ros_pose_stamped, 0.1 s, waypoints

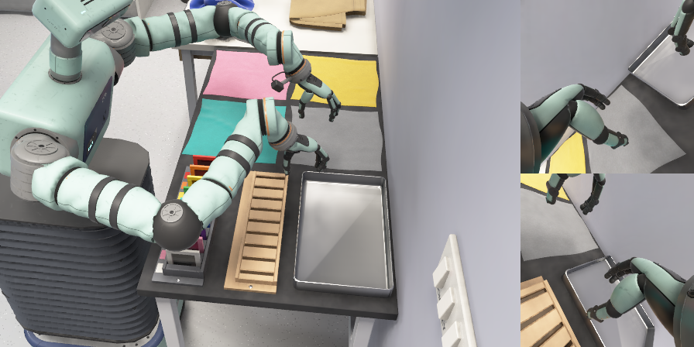R 619 -30 117, 1 1 -100, 94 34 1, 60, tips 12 3 105, 18 75 105, 4 75 105. L 643 143 135, -1 0 -100, -100 0 1, 60, tips 13 -3 105, 18 -75 106, 4 -76 105. Base. Camera 628 -935 973, -8 71 -70, 99 11 0
right_pose: {position: {x: 0.6191, y: -0.0302, z: 0.1166}, orientation: {x: 0.574, y: 0.819, z: 0.004, w: 0.001}}
right_gripper: {position: 0.0595}
right_thumb: {thumb_x: 0.0124, thumb_y: 0.0033, thumb_z: 0.1047}
right_index: {index_x: 0.0176, index_y: 0.0754, index_z: 0.1054}
right_middle: {middle_x: 0.0036, middle_y: 0.0754, middle_z: 0.1049}
left_pose: {position: {x: 0.6429, y: 0.1434, z: 0.1352}, orientation: {x: 0.707, y: -0.707, z: -0.002, w: 0.002}}
left_gripper: {position: 0.0598}
left_thumb: {thumb_x: 0.0127, thumb_y: -0.0031, thumb_z: 0.1048}
left_index: {index_x: 0.0177, index_y: -0.0752, index_z: 0.1056}
left_middle: {middle_x: 0.0035, middle_y: -0.0757, middle_z: 0.1052}
base: {forward: 0.0000, left: 0.0000, turn_left: 0.000}

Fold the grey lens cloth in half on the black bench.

right_pose: {position: {x: 0.6426, y: -0.0363, z: 0.1150}, orientation: {x: 0.632, y: 0.775, z: 0.003, w: 0.004}}
right_gripper: {position: 0.0589}
right_thumb: {thumb_x: 0.0125, thumb_y: 0.0033, thumb_z: 0.1047}
right_index: {index_x: 0.0175, index_y: 0.0756, index_z: 0.1054}
right_middle: {middle_x: 0.0037, middle_y: 0.0756, middle_z: 0.1049}
left_pose: {position: {x: 0.6564, y: 0.1441, z: 0.1254}, orientation: {x: 0.708, y: -0.707, z: 0.000, w: 0.001}}
left_gripper: {position: 0.0601}
left_thumb: {thumb_x: 0.0129, thumb_y: -0.0036, thumb_z: 0.1047}
left_index: {index_x: 0.0177, index_y: -0.0753, index_z: 0.1056}
left_middle: {middle_x: 0.0035, middle_y: -0.0749, middle_z: 0.1048}
base: {forward: 0.0009, left: -0.0002, turn_left: 0.001}
